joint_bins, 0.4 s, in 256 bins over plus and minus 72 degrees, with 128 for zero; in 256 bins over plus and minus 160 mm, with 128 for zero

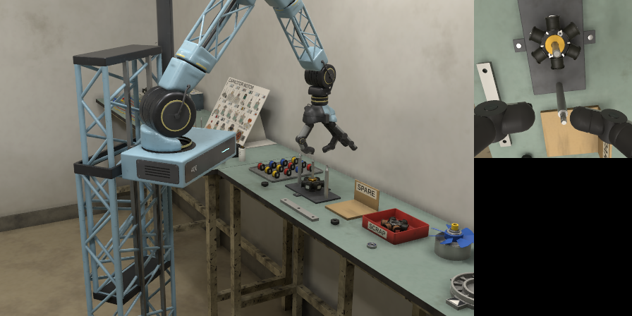R joints -52 32 9 114 -9 34 25, 365 518 172, 1 1 -100, 74 68 1, 31, tips 0 -29 158, 30 123 158, 0 26 160, -30 125 157. Torso joints 562. Base. Camera 969 -1486 793, -40 87 -30, 91 42 -1

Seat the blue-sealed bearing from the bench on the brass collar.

140 124 119 135 137 124 138 52 128 128 128 128 128 128 128 128 128 128 128 128 128 128 128 128
